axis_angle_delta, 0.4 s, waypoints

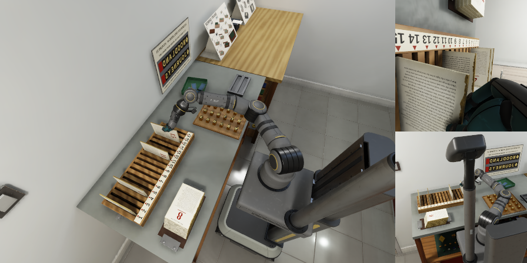R 628 8 131, 67 11 -73, -22 97 -5, 1, tips 13 32 104, 17 46 105, 3 44 105. Base. Camera 206 451 887, 28 -52 -81, -90 -43 -4

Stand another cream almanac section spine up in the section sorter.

position: -1.0 -0.1 -2.0; rotation: 0.01 -1.00 0.01 4.2; gripper: 0.0; thumb: 0.0 0.8 -0.3; index: 0.0 -0.4 -0.1; middle: 0.0 -0.4 -0.2
base: 0.0 0.0 0.0
